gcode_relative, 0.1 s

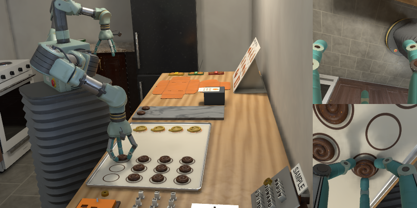R 12 -558 22, 0 0 -100, -67 74 0, 40, tips 0 -28 146, 24 14 146, -24 14 146. L 441 441 247, 0 0 -100, 0 -100 0, 142, tips 0 82 147, 71 -41 147, -71 -41 147. Base. Camera -541 -1781 651, 49 82 -31, 85 -53 -7

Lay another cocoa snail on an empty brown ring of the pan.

T1 G91 G1 X0.0 Y0.0 Z0.0 A0.0 B0.0 C0.0 S24.6
T1 M100 (thumb) 0.0 -0.1 -1.0
